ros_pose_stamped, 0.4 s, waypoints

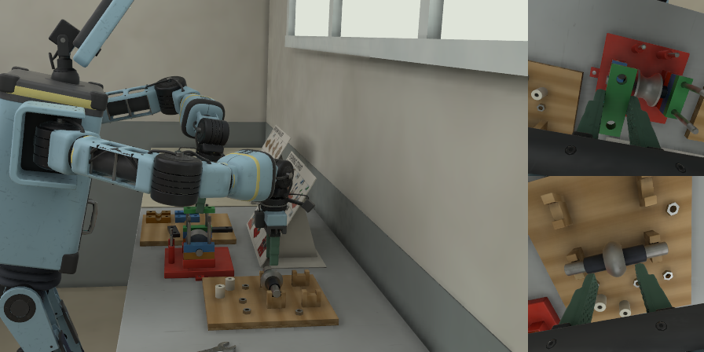R 508 -327 121, 0 -1 -100, -14 -99 1, 47. L 372 -90 190, -16 2 -99, 14 99 0, 27. Base. Camera 70 -1742 648, 27 94 -22, 96 -27 3
right_pose: {position: {x: 0.5084, y: -0.3265, z: 0.1214}, orientation: {x: 0.998, y: -0.069, z: -0.002, w: 0.006}}
right_gripper: {position: 0.0468}
left_pose: {position: {x: 0.3718, y: -0.0902, z: 0.1900}, orientation: {x: -0.070, y: -0.994, z: -0.005, w: 0.083}}
left_gripper: {position: 0.0274}
base: {forward: 0.0000, left: 0.0000, turn_left: 0.000}

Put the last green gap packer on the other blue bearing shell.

right_pose: {position: {x: 0.5083, y: -0.3262, z: 0.1215}, orientation: {x: 0.998, y: -0.069, z: -0.001, w: 0.007}}
left_pose: {position: {x: 0.3718, y: -0.0881, z: 0.1673}, orientation: {x: -0.070, y: -0.994, z: -0.004, w: 0.083}}
left_gripper: {position: 0.0154}
base: {forward: 0.0000, left: 0.0001, turn_left: 0.000}
